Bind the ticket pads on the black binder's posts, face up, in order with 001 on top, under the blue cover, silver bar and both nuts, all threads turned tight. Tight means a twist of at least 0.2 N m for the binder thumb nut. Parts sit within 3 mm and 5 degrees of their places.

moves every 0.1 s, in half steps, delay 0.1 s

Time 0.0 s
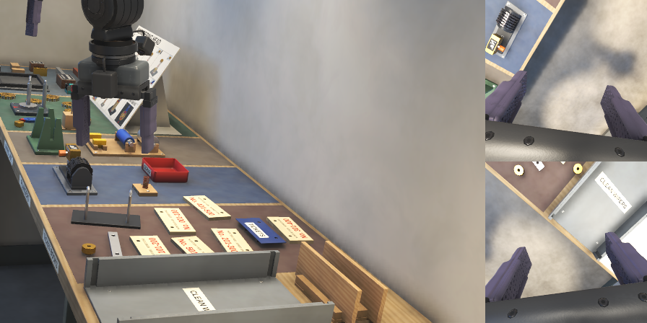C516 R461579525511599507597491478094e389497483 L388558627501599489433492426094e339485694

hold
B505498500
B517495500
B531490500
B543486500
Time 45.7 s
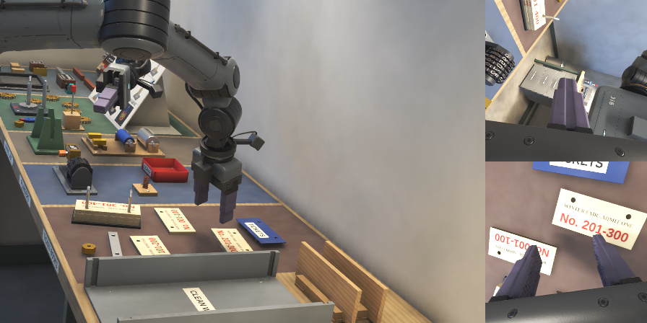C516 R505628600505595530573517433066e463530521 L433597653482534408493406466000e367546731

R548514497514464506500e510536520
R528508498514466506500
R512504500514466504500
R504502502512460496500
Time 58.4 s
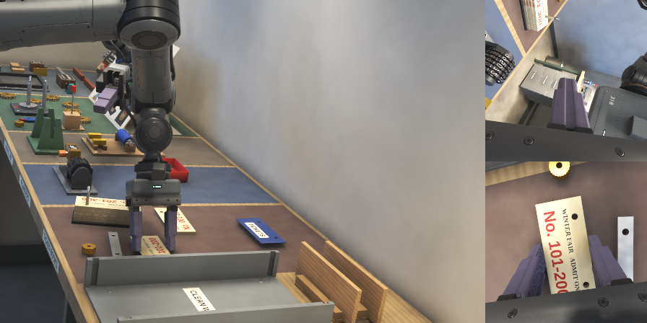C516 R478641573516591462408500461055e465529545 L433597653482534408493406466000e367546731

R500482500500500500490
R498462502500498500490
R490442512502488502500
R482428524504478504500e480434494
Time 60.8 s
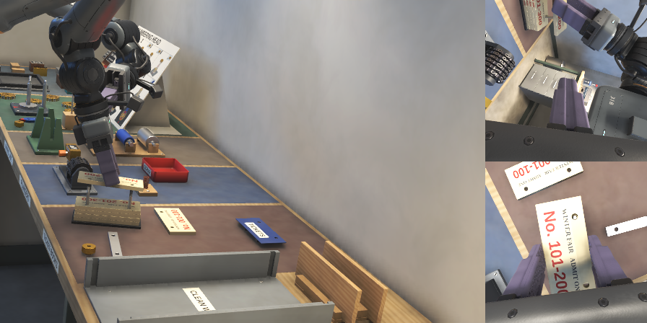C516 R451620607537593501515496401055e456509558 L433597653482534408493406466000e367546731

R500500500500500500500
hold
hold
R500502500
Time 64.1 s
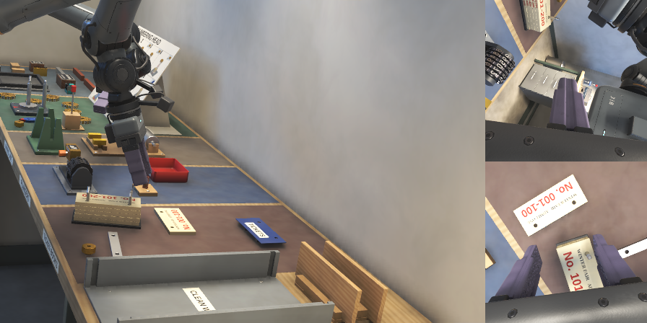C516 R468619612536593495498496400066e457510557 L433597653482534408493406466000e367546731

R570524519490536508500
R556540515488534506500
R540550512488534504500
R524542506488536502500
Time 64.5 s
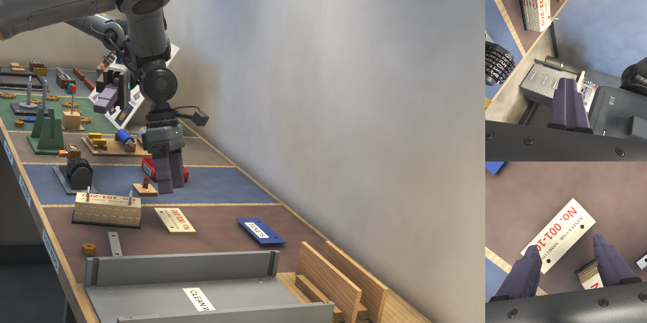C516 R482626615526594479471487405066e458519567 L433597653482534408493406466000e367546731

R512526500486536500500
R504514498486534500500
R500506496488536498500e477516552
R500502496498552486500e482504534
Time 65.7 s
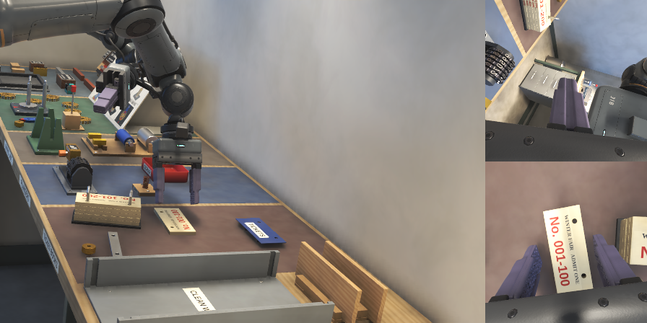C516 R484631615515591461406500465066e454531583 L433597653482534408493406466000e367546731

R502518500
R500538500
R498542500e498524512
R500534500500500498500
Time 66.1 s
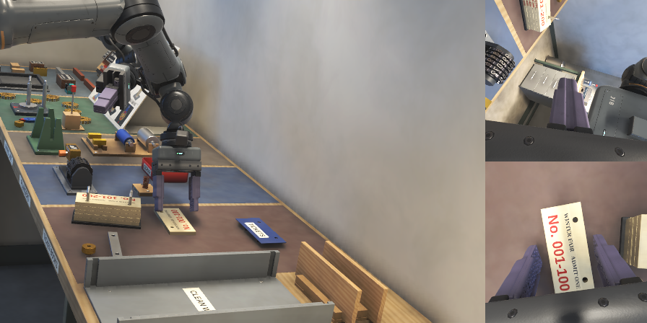C516 R484637615515591461407500464066e454534584 L433597653482534408493406466000e367546731

R500522500
R500510500500500500500
hold
hold
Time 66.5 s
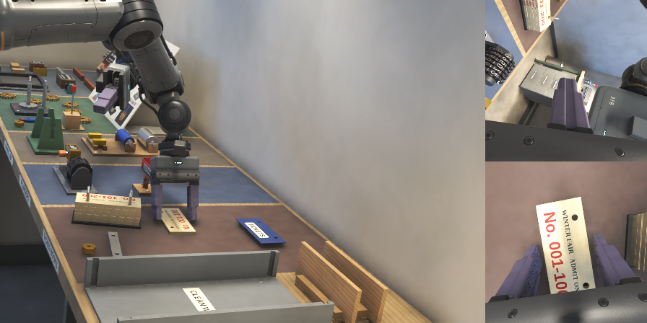C516 R484641615515591460407500464066e454536585 L433597653482534408493406466000e367546731

hold
R500500500500500500460
R500500500500500500460
R500502500500500500460
hold
R500500500500500500460
R500500500500500500490
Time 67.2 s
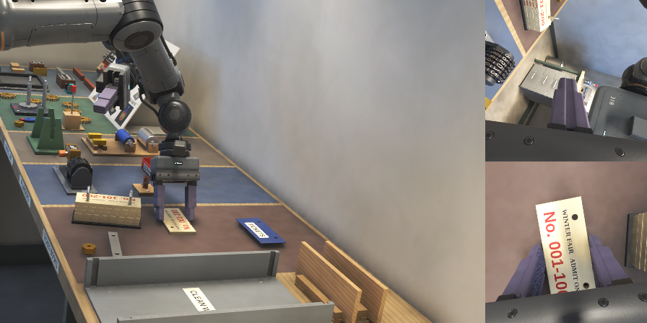C516 R484641615515591460407500464055e454537585 L433597653482534408493406466000e367546731

R500490500500500500490
R500474500500500500490
R498452500502494500500
R494430498504484502500
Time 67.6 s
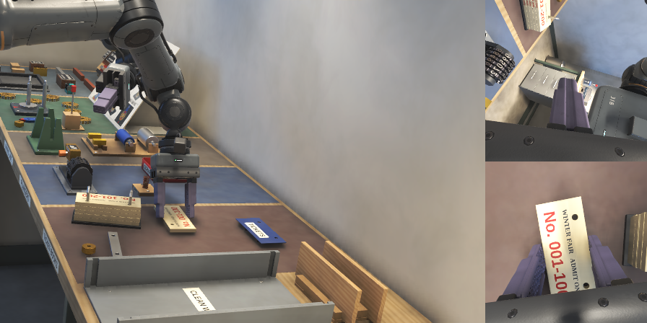C516 R484638615515591461407500464055e454535585 L433597653482534408493406466000e367546731

R488420498506476504500
R480420496508470504500e499420448
R460440488508464504500
R436470481508464504500
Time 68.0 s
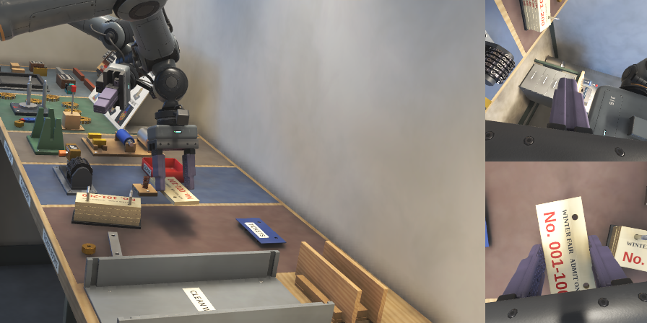C516 R481622615520593468414501449055e455520575 L433597653482534408493406466000e367546731

R422492477508464502500
R418500477506464500500
R420504477506464498500
R426506479506464498500e496482480
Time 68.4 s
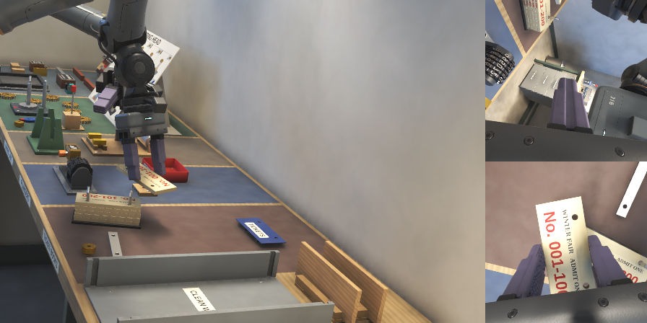C516 R463618610528594482435505424055e456511562 L433597653482534408493406467000e367546731

R442508483504464498500e496484488
R464510490504464496500
R480508496504464494500
R492506500504464494500
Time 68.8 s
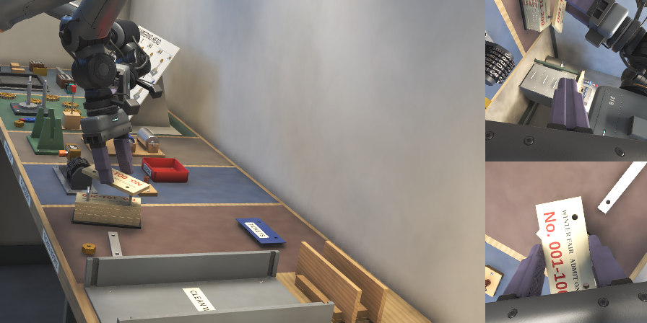C516 R453620607533594493456509411055e455509561 L433597653482534408493406466000e367546731

R498502502498458494500
R500500500486452496500
R500500502482450498500e492490506
R500500502482454500500
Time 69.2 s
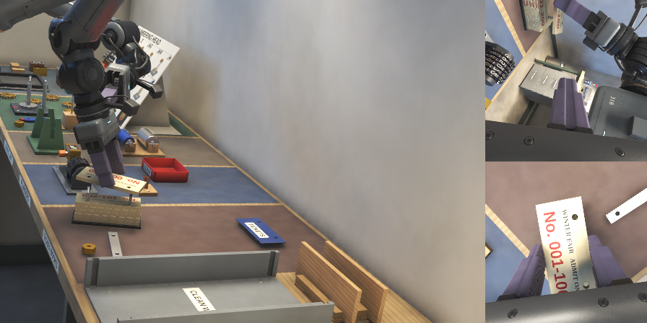C516 R451620607538593502487507401055e455508559 L433597653482534408493406467000e367546731

R500500500486466500500
R500500500492482500500
R500498500496492498500
hold
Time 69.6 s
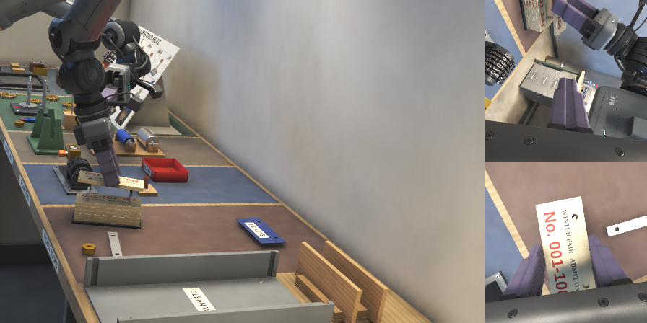C516 R451621607537593502513497401055e454507560 L433597653482534408493406466000e367546731

R500500500
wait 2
R500502500
R500506498500500502500
R500508500
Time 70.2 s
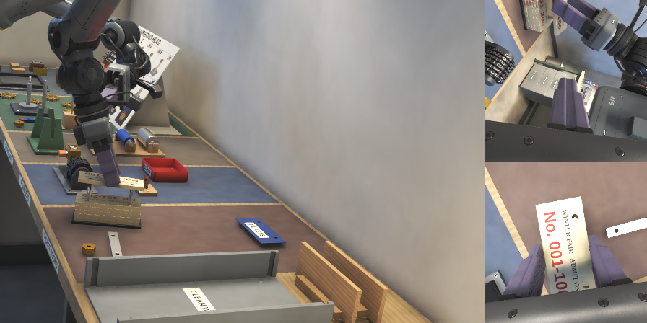C516 R451621607538592502515496401055e454507560 L433597653482534408493406466000e367546731

R500510500
R500512500
R500516502
R500520502
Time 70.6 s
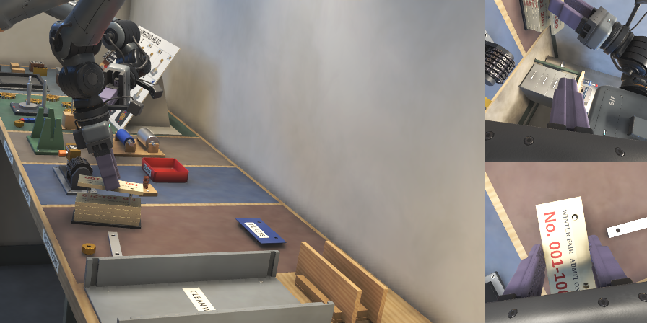C516 R451623607537593502515496401055e455508561 L433597653482534408493406466000e367546731

R500522500502500498500
R500522500506500494500
R500520500510500492500
R500512500508498494500
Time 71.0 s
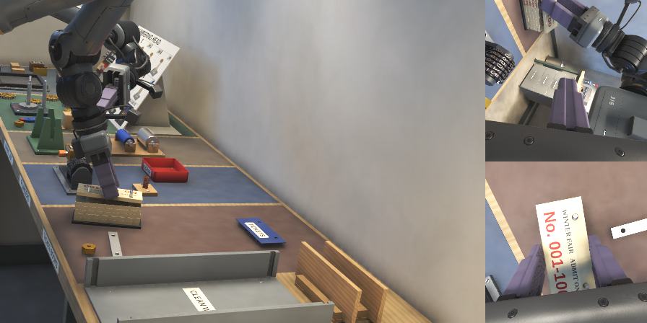C516 R451628607539592504515498401055e456512563 L433597653482534408493406466000e367546731

R500506498
R500504498
hold
hold
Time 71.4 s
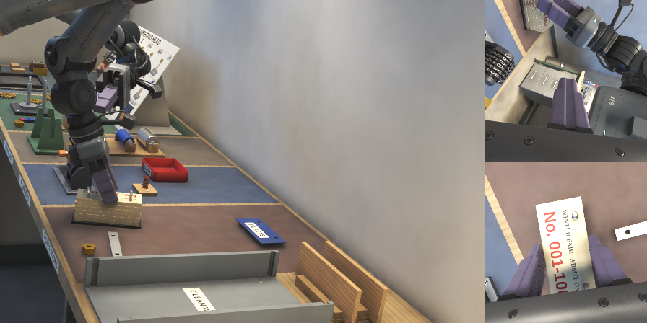C516 R451629607542591507515501401055e457514564 L433597653482534408493406466000e367546731

R498502500500500500513
hold
hold
hold
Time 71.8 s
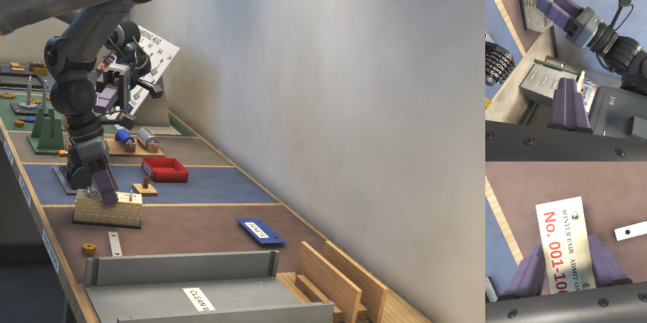C516 R451629607542590507515500401055e457514564 L433597653482534408493406466000e367546731

hold
hold
R502488500
R502470500
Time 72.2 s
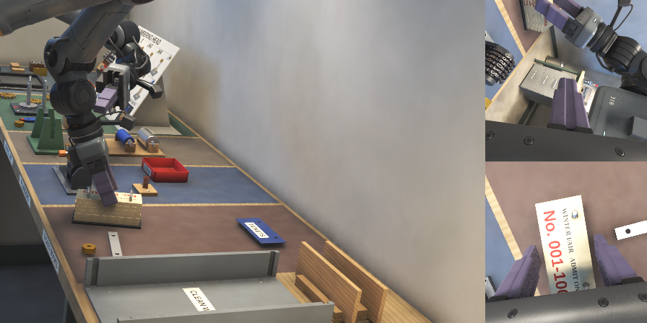C516 R451630607542591507515501401068e457514564 L433597653482534408493406466000e367546731

R512456500e490464474
R534452504e492462458
R560462507498496504500e501478440
R578482509498486508500e521514420
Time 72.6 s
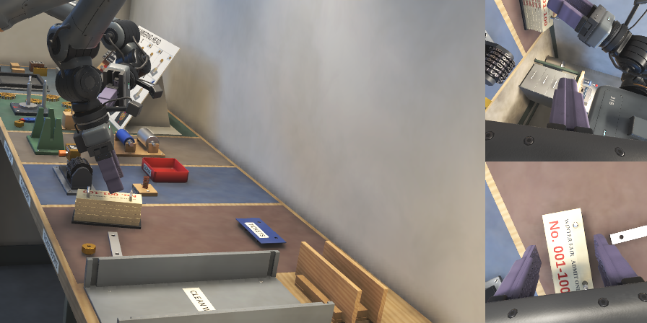C516 R455621607542590507515501401068e455507558 L433597653482534408493406466000e367546731

R588498511498476510500e531538412
R590502511498468512500e527550418
R590504511498464514500e521550430
R590510511500464514500e515542452
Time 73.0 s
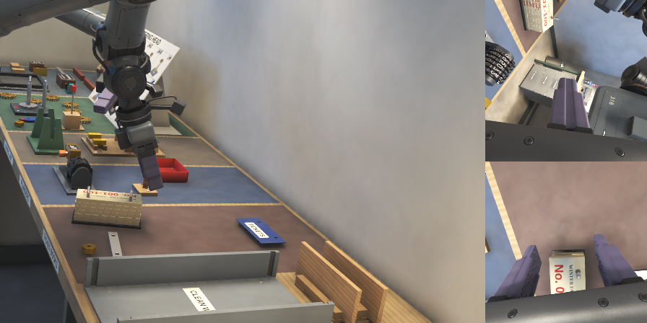C516 R473619609533594512532501405068e460514540 L433597653482534408493406466000e367546731

R588514513502464512500e516546468
R588516513504464510500e514544484
R586520511504464510500
R586520511504464510500
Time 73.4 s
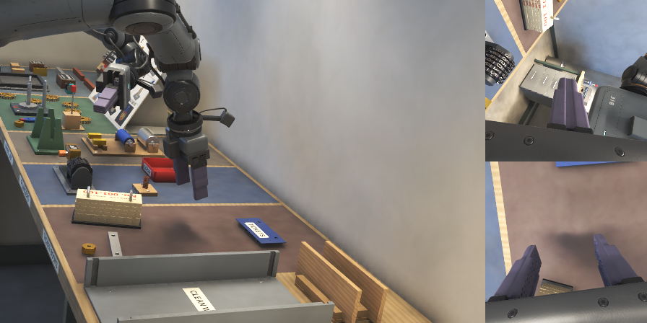C516 R493622612519596520556506417068e464524533 L433597653482534408493406466000e367546731

R588518513506464508500
R588518513508464508500e510544540
R586518511510464508500
R582518509510464506500
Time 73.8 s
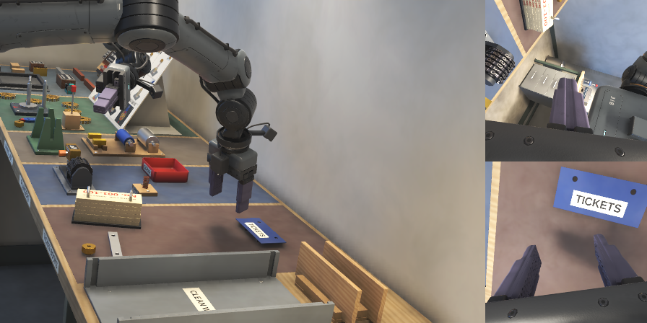C516 R513626615505596527576514436068e466531540 L433597653482534408493406466000e367546731

R570512509512464506500
R548508509512466506500
R526504506514466504500e491548554
R512500504516466504500
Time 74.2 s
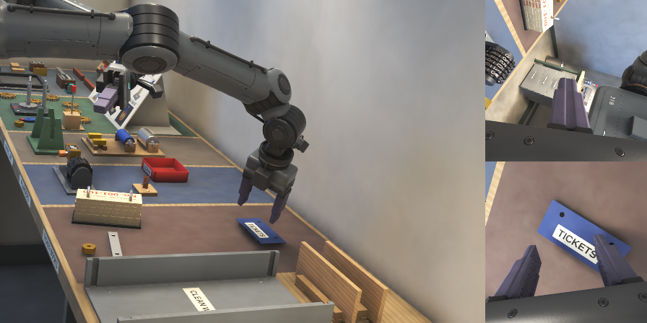C516 R527630617491593535589524461068e466542557 L433597653482534408493406466000e367546731

R504500500514464498500
R502498500512456486500
R502500500512448478500
R500500500512444474500
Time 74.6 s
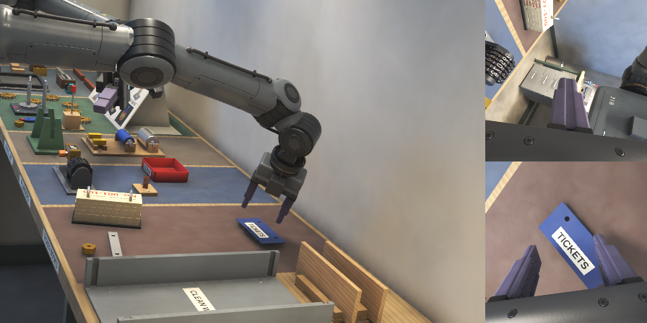C516 R529630617482590540597523492068e465547561 L433597653482534408493406466000e367546731

R500500500510446476500e502492496
R500500498510454480500e502504502
R500500502508468486500
R500500500504482492500
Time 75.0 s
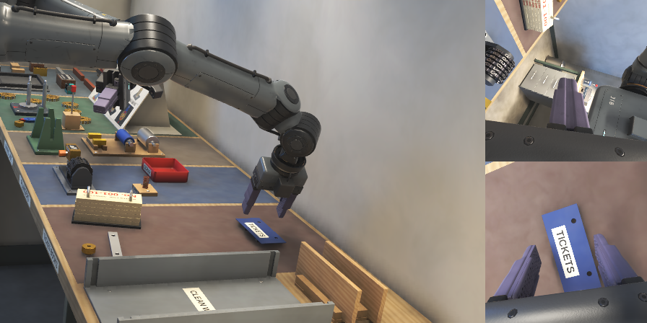C516 R529630617482590540594505533068e465546560 L433597653482534408493406466000e367546731

R500500500500492496500
hold
R500500500
hold
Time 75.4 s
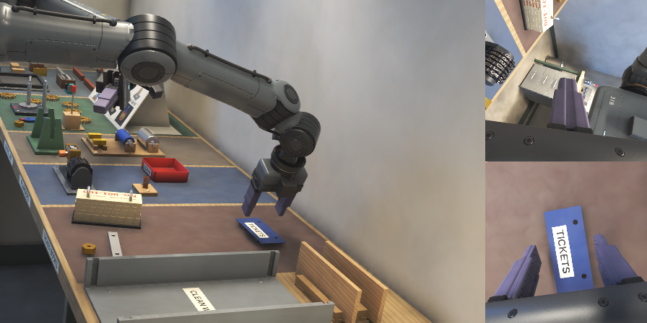C516 R529630617482590540591500541068e465546560 L433597653482534408493406466000e367546731

hold
R500518500
R500538500
R498542500
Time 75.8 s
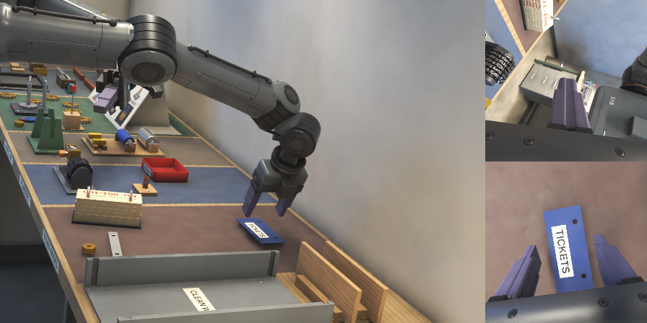C516 R529631617482590540591500541068e465547560 L433597653482534408493406466000e367546731

R500534500502500500500
R502520500
R500510500
hold
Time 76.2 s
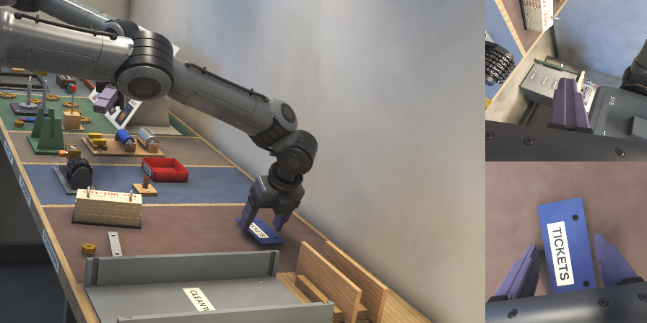C516 R529639617482590540591500541068e465553562 L433597653482534408493406466000e367546731

R500502500
hold
hold
R500500500500500500493
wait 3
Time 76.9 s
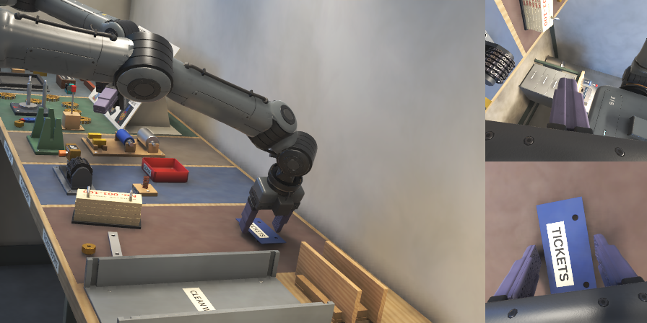C516 R529639617482590540591500541068e465553562 L433597653482534408493406466000e367546731

R500500500500500500493
hold
R500500500500500500493
hold
R500496500
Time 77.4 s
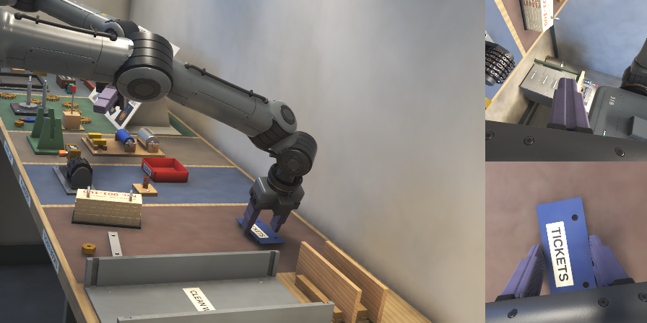C516 R529639617482590540591500541057e465553562 L433597653482534408493406466000e367546731

R498482500
R494466500498502500500
R470462496494510500500e510440458
R444468493492518498500e511438422
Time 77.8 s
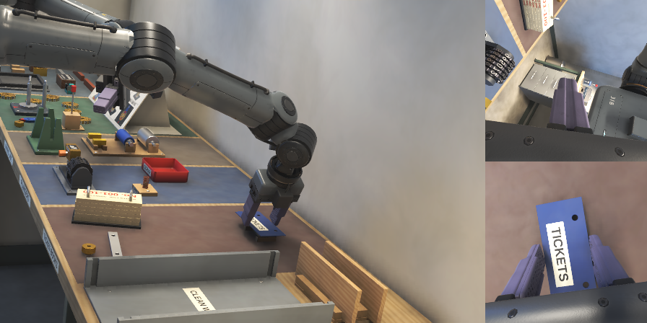C516 R527634617483590540592500539057e465549560 L433597653482534408493406466000e367546731

R424470489488524496500e507448404
R416470489484530496500
R414472491486532496500
R414474491488532494500
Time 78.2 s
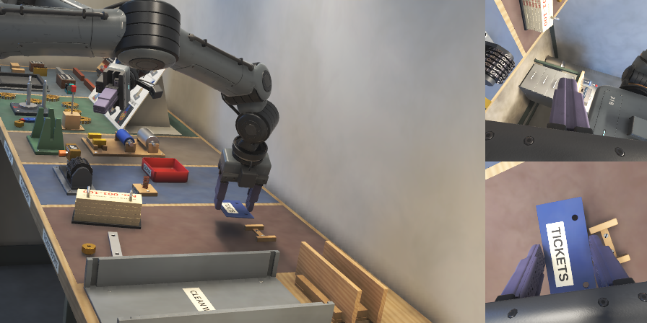C516 R511627615494594533598500519057e467537541 L433597653482534408493406467000e367546731

R414474491488534494500
R416476491488534494500
R416478491490534494500
R414480489490536492500
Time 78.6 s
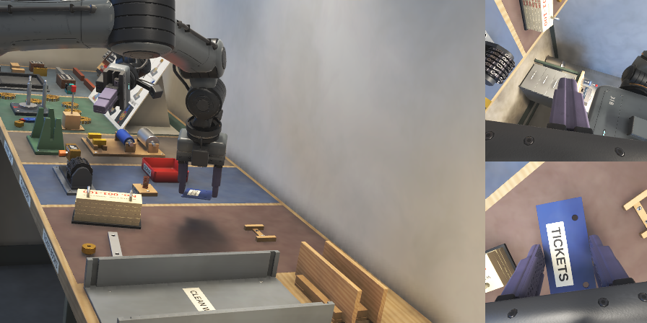C516 R492622613507597525600495493057e465531529 L433597653482534408493406466000e367546731

R412488489492536490500e496478508
R412494491494534490500e498480518
R412500489494536490500e498474538
R412502489494536490500e497470556
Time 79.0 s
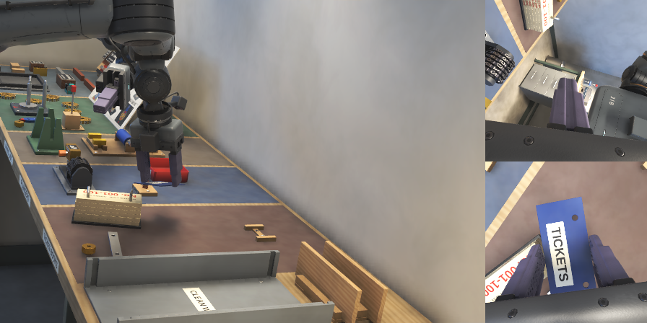C516 R470619610522596515592485464057e464525532 L433597653482534408493406467000e367546731

R416504491496536488500e495470570
R422504491498536486500e487460588
R442506491500534486500e477452594
R466510492500534486500e471458592
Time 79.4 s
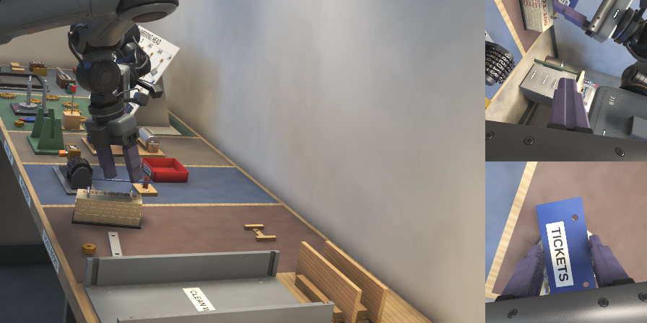C516 R455620608533594507579476444057e462519545 L433597653482534408493406467000e367546731

R484508494502536486500e465466588
R494502496504536484500e463468580
R498500498512546488500e469474558
R500500500524558496500
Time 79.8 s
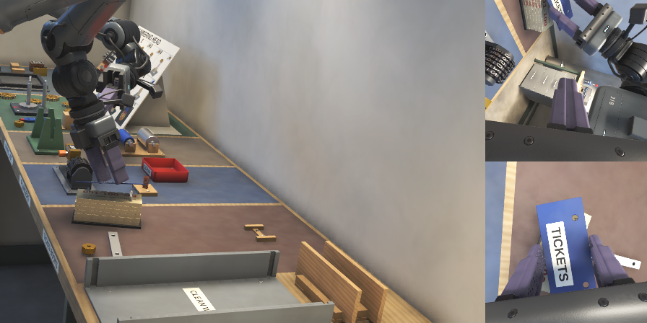C516 R451621607545589499557470424057e455511564 L433597653482534408493406466000e367546731

R500500500528558500500e502502498
R500500500528552500500
R500500500520538498500
R500500500510520500500
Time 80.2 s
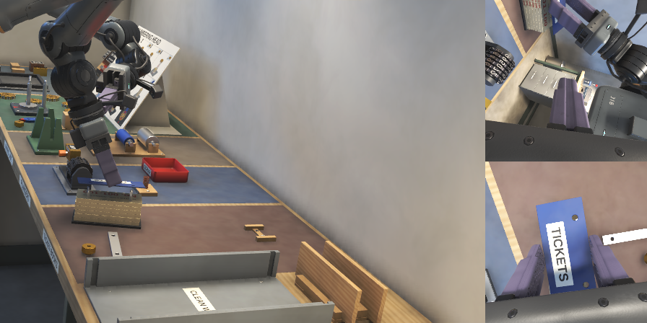C516 R451621607545589498521488403057e454510566 L433597653482534408493406466000e367546731

R500500500504508500500
hold
hold
R500504500
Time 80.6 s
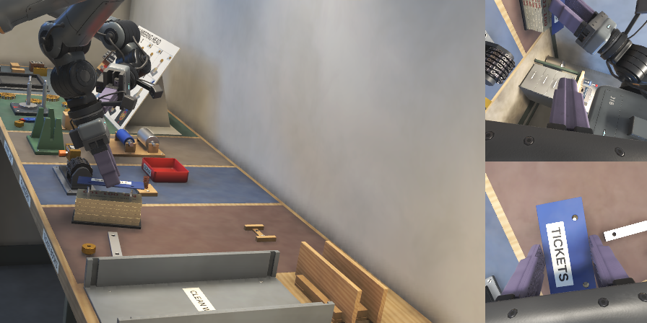C516 R451621607545589498514490402057e454511566 L433597653482534408493406466000e367546731

R500508500
R500508500
R500508500
R500510500
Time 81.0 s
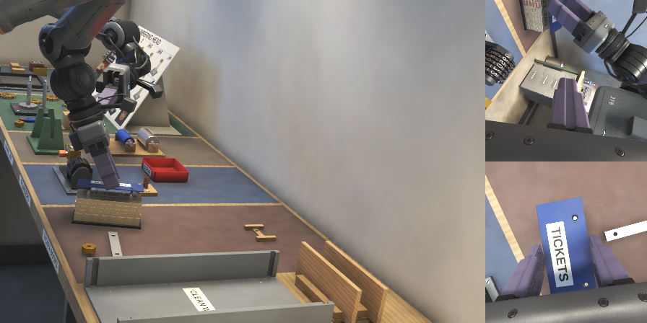C516 R451623607545589498515490402057e455512567 L433597653482534408493406466000e367546731

R500514500
R500518500
R498516500
R500508500
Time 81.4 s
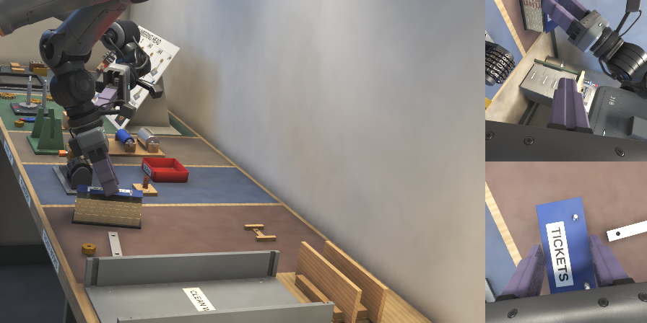C516 R451626607545589498515490402057e455514568 L433597653482534408493406466000e367546731

hold
R500500500
hold
R500502500
R500504500504500502500
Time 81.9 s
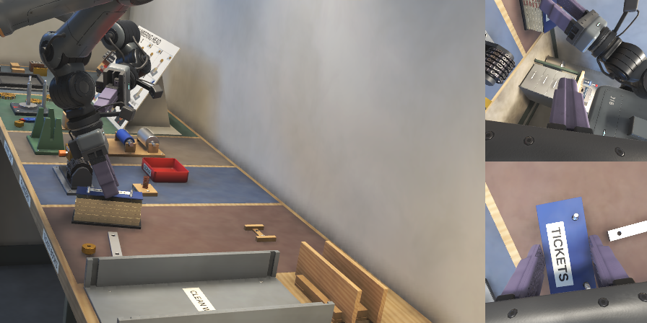C516 R451627607545589498515490402057e456515569 L433597653482534408493406466000e367546731

R500508498510500502500
R500508498512500502500
R500504500512500502500
hold
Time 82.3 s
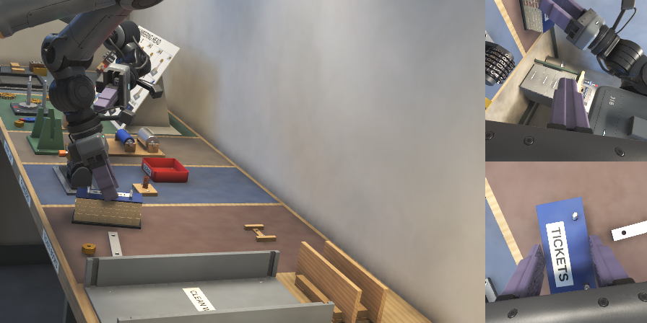C516 R451628607544590505515498401057e457516565 L433597653482534408493406466000e367546731

R500500500502500500500
hold
hold
R500500500500500500510
R500500500500500500506
